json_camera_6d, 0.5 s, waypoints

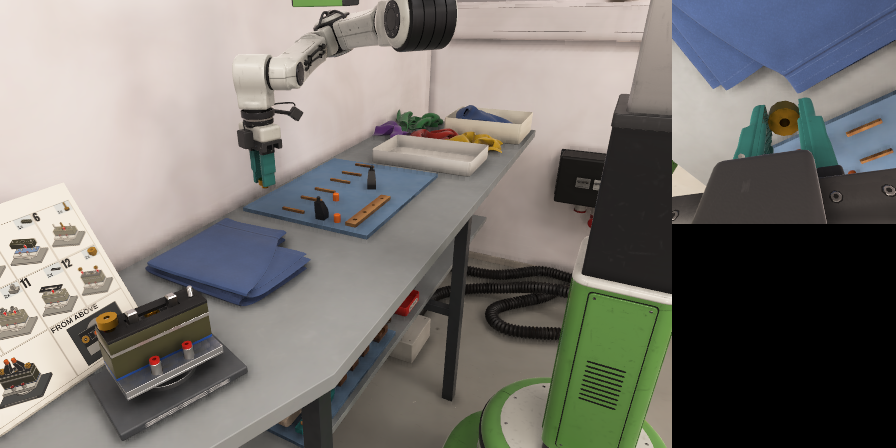R -159 -101 1090, 3 91 42, -64 -30 70, 26. Base. Camera 1397, -3 -91 -42
{"arm": {"position": [-0.159, -0.101, 1.090], "rotation": [-0.767, 0.296, -0.570, -0.641, -0.304, 0.705], "gripper": 0.026}, "base": [0.000, 0.000, 0.000]}

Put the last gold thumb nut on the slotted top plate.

{"arm": {"position": [-0.199, -0.027, 0.905], "rotation": [-0.762, 0.297, -0.576, -0.647, -0.302, 0.700], "gripper": 0.000}, "base": [0.000, 0.000, 0.000]}
